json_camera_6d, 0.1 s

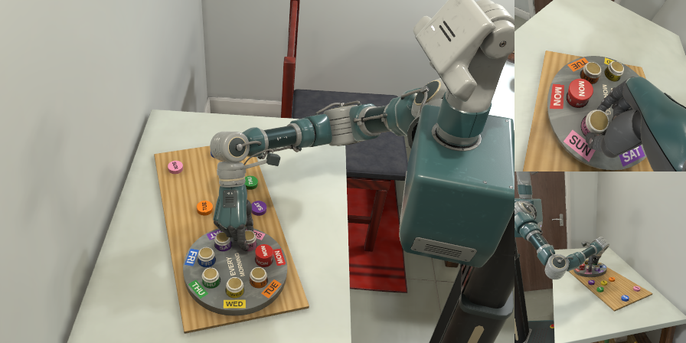R -22 155 1357, 24 71 66, -20 71 -68, 21, tips 15 22 124, 15 71 125, 7 45 62, -10 42 56, -22 42 51. Base. Camera 1110, 1 -72 -69
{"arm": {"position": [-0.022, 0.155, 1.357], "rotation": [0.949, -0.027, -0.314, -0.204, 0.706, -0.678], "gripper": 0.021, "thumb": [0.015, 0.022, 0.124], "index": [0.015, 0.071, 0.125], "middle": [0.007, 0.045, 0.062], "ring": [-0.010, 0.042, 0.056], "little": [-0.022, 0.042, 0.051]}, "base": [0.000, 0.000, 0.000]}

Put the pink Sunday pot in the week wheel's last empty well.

{"arm": {"position": [-0.023, 0.159, 1.360], "rotation": [0.949, -0.027, -0.313, -0.204, 0.706, -0.678], "gripper": 0.018, "thumb": [0.015, 0.023, 0.124], "index": [0.015, 0.070, 0.125], "middle": [0.007, 0.045, 0.063], "ring": [-0.011, 0.042, 0.056], "little": [-0.022, 0.042, 0.051]}, "base": [0.000, 0.000, 0.000]}
